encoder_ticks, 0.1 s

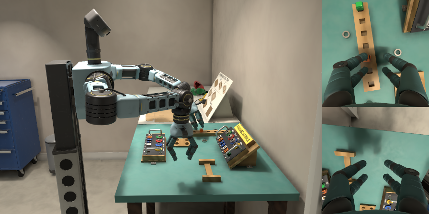R joints 104 94 -109 122 87 -86 -145, 364 -390 112, 0 0 -100, -99 11 0, 38, tips 18 -27 131, 19 27 131, -19 26 131, -19 -26 131. L joints 86 26 -100 87 -111 60 -43, 582 48 68, 39 -15 -91, -36 -93 0, 33, tips 19 25 131, 19 -25 131, -19 -25 131, -19 24 131. Torso joints 721. Base. Camera 115 -1324 561, 18 95 -26, 98 -19 -3
3232,3112,811,3440,3034,1065,402,38,18,-27,131,19,27,131,-19,26,131,-19,-26,131,3024,2342,908,3034,783,2726,1561,33,19,25,131,19,-25,131,-19,-25,131,-19,24,131,721,0,0,2048

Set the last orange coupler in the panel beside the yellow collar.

3232,3113,811,3440,3034,1065,402,38,18,-27,131,19,28,131,-19,27,131,-19,-26,131,3017,2304,914,2939,778,2737,1605,33,19,25,131,19,-25,131,-19,-25,131,-19,24,131,721,0,0,2048
